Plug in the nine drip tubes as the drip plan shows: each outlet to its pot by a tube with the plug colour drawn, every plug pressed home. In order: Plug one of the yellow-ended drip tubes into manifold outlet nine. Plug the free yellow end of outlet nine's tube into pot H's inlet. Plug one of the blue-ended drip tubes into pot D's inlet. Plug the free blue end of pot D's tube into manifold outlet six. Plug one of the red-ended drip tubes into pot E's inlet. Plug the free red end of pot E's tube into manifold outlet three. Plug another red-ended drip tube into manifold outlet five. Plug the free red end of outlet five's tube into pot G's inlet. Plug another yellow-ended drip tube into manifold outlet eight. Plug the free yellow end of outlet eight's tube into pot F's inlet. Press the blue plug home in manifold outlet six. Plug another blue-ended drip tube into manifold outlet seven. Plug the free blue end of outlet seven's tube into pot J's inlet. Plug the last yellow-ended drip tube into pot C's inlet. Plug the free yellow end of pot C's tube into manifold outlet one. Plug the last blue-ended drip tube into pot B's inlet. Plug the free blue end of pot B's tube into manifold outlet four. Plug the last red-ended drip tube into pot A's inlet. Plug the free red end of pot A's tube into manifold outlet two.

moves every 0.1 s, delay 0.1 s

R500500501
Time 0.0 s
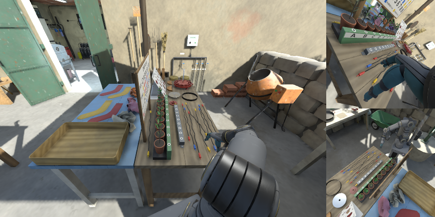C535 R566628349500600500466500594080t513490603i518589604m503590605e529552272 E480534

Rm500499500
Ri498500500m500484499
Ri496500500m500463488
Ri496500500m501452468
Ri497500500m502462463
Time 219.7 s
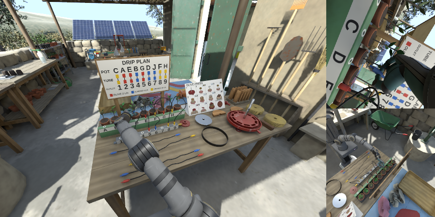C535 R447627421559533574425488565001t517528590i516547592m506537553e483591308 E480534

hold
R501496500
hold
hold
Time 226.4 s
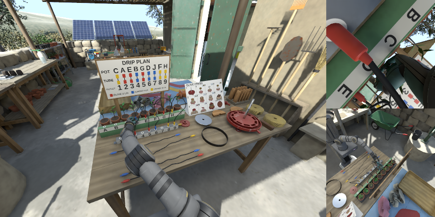C535 R447644423555515582416504555003t512527590i515549592m506537553e479600309 E480534

R496498493t501498499i500501499
R491496484t500494500i499506500m500500501
R485494474t500495501i499507500m500499505
R482491463499499501500t501498501m500498506
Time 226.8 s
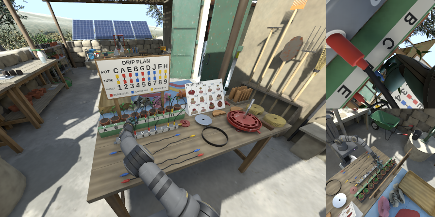C535 R446644420555514582416505555009t513523590i515553591m506537553e478599307 E480534

R482489453497499502500i500502500m500499506
R489487444493497504500m500500505
R498485437488495507500e513445458
R510485432483493509500
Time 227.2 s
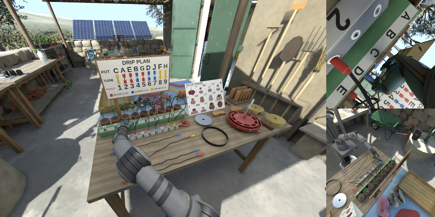C535 R441640406552519583415505553011t514522591i514556592m506536560e477590299 E480534

R521486431479492511500m500501501
R535490441477495514500
R547494455476499517500
R562499474477504519500
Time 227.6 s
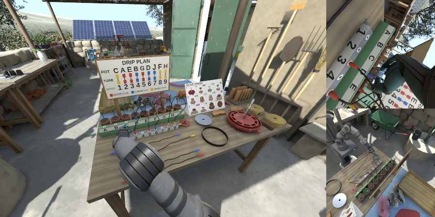C535 R446637386542541581411504545011t514523591i515556592m506537562e487570287 E480534

R572503489478509520500
R579505499480513521500
R582507504481516521500
R583508507483518520500
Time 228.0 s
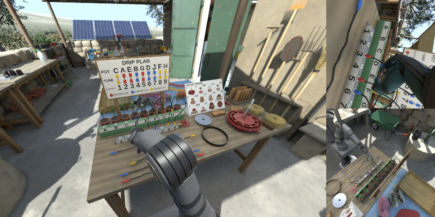C535 R467638381537567565415496552011t514523591i515556592m506537562e503560284 E480534

R582510511484519518500
R579514518485520517500
R576517526485520515500
R574521532485520514500
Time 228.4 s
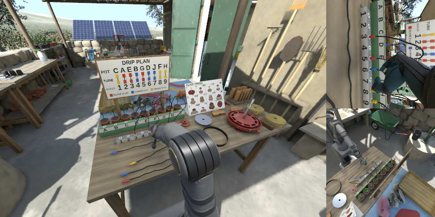C535 R492642384533583545428491569011t514523591i515556592m506537562e515557286 E480534

R572523536485520514500
R570524536486520514500
R565525535487519513500
R556527531488517511500
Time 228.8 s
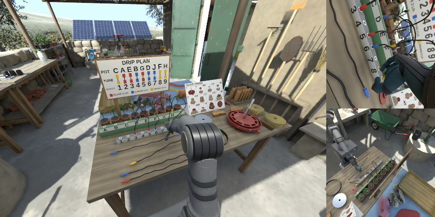C535 R513649394527593524446494584011t514523591i515556592m506537562e523560297 E480534

R546529526490514509500
R534525519492510507500
R524520513495507505500
R514511507497504503500
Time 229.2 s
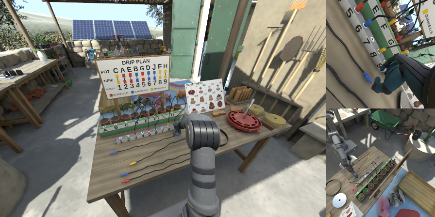C535 R527658402520597510459499591011t514523591i515556592m506537562e528568308 E480534

hold
R503502501
hold
hold
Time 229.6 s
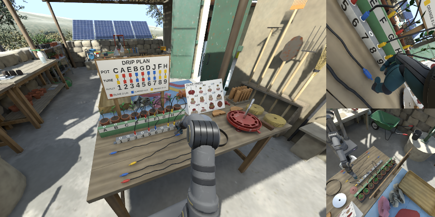C535 R529660403519598508461500592011t514523591i515556592m506537562e530570311 E480534

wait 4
R499500501
hold
hold
hold
R500499500
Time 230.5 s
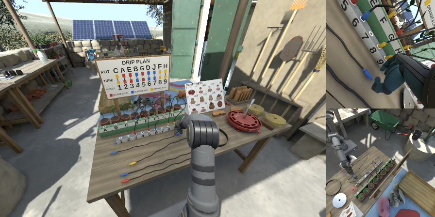C535 R529660403519598508461500592011t514523591i515556592m506537562e530570311 E480534

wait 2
R496505498
R493510497500501500500
R490516496
R490519496
R493520497
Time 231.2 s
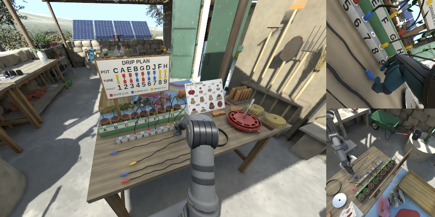C535 R527662402519598508462500592011t514523591i515556592m506537562e529570312 E480534

R497520499
R500516501
R502513501
R501508501
